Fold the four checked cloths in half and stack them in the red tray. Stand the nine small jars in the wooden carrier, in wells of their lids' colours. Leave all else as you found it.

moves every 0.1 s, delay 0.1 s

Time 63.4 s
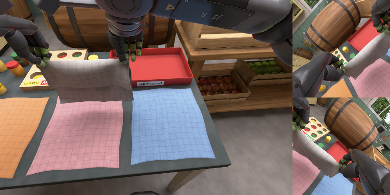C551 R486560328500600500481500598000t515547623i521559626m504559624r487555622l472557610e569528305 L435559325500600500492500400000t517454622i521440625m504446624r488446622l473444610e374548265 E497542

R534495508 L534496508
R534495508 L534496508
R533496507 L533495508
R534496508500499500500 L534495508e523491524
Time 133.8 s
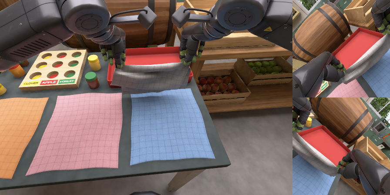C551 R531571344500600500479500598000t515541625i522552626m502549626r487546622l472549609e608544291 L480571340500600500493500400000t515460624i522449626m504450625r487453621l472451609e406549296 E497542

R500490500500501500500 L500489501500501500500
R500488500 L500487502
R501485501500502500500 L500484505500502500500
R501484503 L500483508500502500500
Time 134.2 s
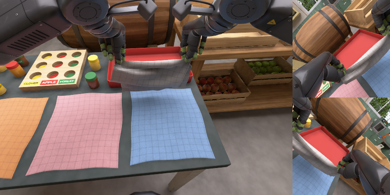C551 R532567344500600500480500598000t515541625i522552626m502549626r487546622l472549609e607542291 L480566342500600500492500400000t515460624i522449626m504450625r487453621l472451609e407546296 E497542

R500484507500502500500 L500484512500503500500
R500486509500502499500 L499487514500503500500
R500489512500503499500 L499491517
R500493515501503500500 L499495519501502499500
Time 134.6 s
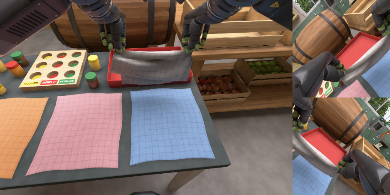C551 R532562347500600500483500599000t515541625i522552626m502549626r487546622l472549609e605539292 L480561346500600499489499401000t515460624i522449626m504450625r487453621l472451609e409544297 E497542

R500496516501503500500 L499498519501502500500
R500498516 L499499519500502500500
R499499514500502500500 L499500517500502500500
R499500511 L498500514501502500500
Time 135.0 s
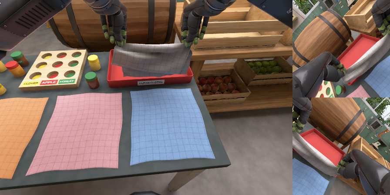C551 R532561355500600500487500599000t515541625i522552626m502549626r487546622l472549609e601538295 L481561355500600499485499401000t515460624i522449626m504450625r487453621l472451609e412544298 E497542

R499499508 L498500510
R500499505501501500500 L499500507501501500500
R500503502 L499503503
R500508500 L499507501500500500500
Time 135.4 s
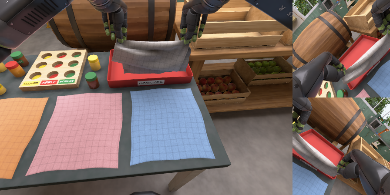C551 R532561358500600500488500599000t515541625i522552626m502549626r487546622l472549609e600539295 L480561359500600500484500401000t515460624i522449626m504450625r487453621l472451609e413544298 E497542

R500513500 L499513500e497505499
R500517500 L499517500
R500519501 L499519501
R499519502 L499520502
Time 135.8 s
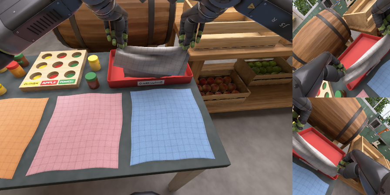C551 R532568358500600500488500599000t515541625i522552626m502549626r487546622l472549609e600541296 L480567360500600500484500401000t515460624i522449626m504450625r487453621l472451609e412547298 E497542

R499517506 L499518506
R499516510 L498516510
R499514513 L498513513
R499512514 L498512514
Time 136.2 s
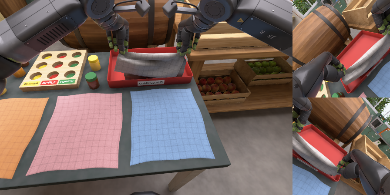C551 R531575362500600500488500599000t515541625i522552626m502549626r487546622l472549609e600545296 L480575363500600500484500401000t515460624i522449626m504450625r487453621l472451609e412551298 E497542

R498512515 L498512514
R499512514 L498513514
R499513514 L498514514
R499513513 L498513513
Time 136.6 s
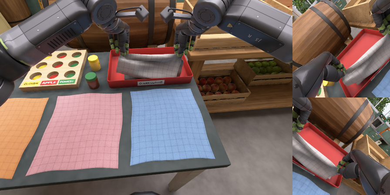C551 R531581368500600500488500599000t515541625i522552626m502549626r487546622l472549609e597548298 L480581370500600500484500401000t515460624i522449626m504450625r487453621l472451609e415554299 E497542

R499513513 L498513513
R499513513 L498513513
R499513514 L498514513
R499513514 L498514513
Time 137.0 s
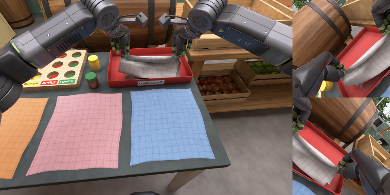C551 R530587374500600500488500599000t515541625i522552626m502549626r487546622l472549609e594551300 L479587375500600500484500401000t515460624i522449626m504450625r487453621l472451609e417557300 E497542

R499513513 L498513513
R498514513 L498513514
R499514513 L498513514
R499513514 L498514513e509503503
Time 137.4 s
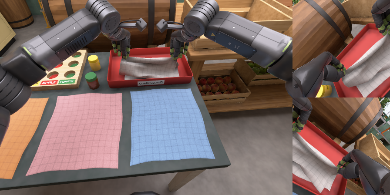C551 R530593380500600500488500599000t515541625i522552626m502549626r487546622l472549609e591553302 L479593381500600500484500401000t515460624i522449626m504450625r487453621l472451609e421560301 E497542

R499513514 L498514513
R499513513 L499513513
R499513513 L499513513
R499513513 L498513513
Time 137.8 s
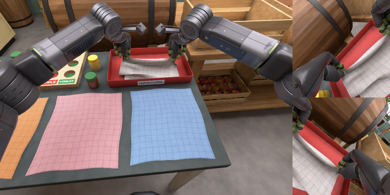C551 R530598385500600500488500599000t515541625i522552626m502549626r487546622l472549609e588555303 L478598386500600500484500401000t515460624i522449626m504450625r487453621l472451609e423560301 E497542

R499512511 L498511511
R499510509 L498510509
R499507507 L499507507
R499504505 L499504505
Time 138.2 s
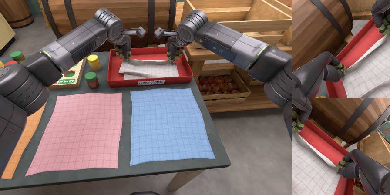C551 R529603390500600500488500599000t515541625i522552626m502549626r487546622l472549609e584558304 L478603391500600500484500401000t515460624i522449626m504450625r487453621l472451609e428562302 E497542

L499501502
hold
hold
hold
R500498502 L499498502
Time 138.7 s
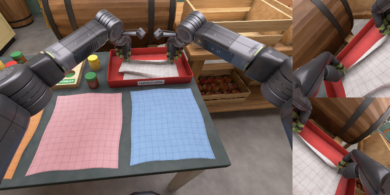C551 R529604391500600500488500599000t515541625i522552626m502549626r487546622l472549609e583558305 L478604392500600500484500401000t515460624i522449626m504450625r487453621l472451609e429562303 E497542

R500498505 L499498505
R499498507 L499498507
R499499507 L498499506
R499500505 L499500505
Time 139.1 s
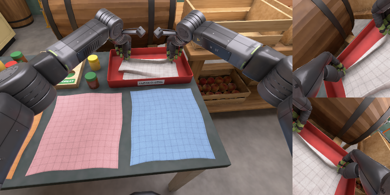C551 R529604393500600500488500599000t515541625i522552626m502549626r487546622l472549609e581558306 L478604394500600500484500401000t515460624i522449626m504450625r487453621l472451609e432562303 E497542

R500500503 L499501503
R500500501 L499500501
hold
hold
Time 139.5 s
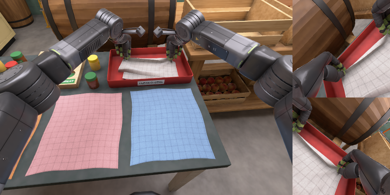C551 R529605395500600500488500599000t515541625i522552626m502549626r487546622l472549609e579558306 L478604396500600500484500401000t515460624i522449626m504450625r487453621l472451609e434562303 E497542

Rt504533483i497481492r500501500 Lt504469484m501507496
R500498500500499500500t503523489i498488495m502496497r500505500l499505501 L499498498500499500500t503478490i498512495m500502498r500495501l499496501
R500497501500498500500t501503497i499503499m502508500r500512500l499512501 Lt501497497i499497499m500492500r499487501l499489501
R500496502500498500500t500489500i499512500m501514500r500514500l500518501 L499496497500498500500t500511500i499487499m500489500r499484500l500481501
R500494502500498500500t500485500i499512499m501512499r500514500 L499494497500497500500t501514501i499486499m500487501r501490500l501487499
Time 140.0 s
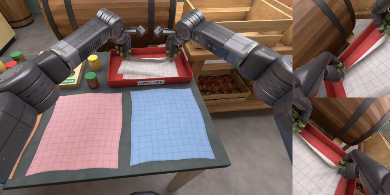C551 R529604395500600500487500599000t515542623i522555626m503554626r487554622l471557610e579558306 L477604396500600500485500401000t514459623i522446626m504446624r487445622l471444610e434561303 E497542

R499491501500498500500t500483501i499512499m502513499l501507499 L500491497t501514502i499487500m500490501r501492500l501493499
R499488500t500493500i500505499m501506500r500505500l501503499 L500488497t500506500i500495500l501497499
R499486499500499500500t500499500i500501500m501502500 L500486497500499500500t500501500i501500500m500498500
R499485497t500502500 L500485496i500502500
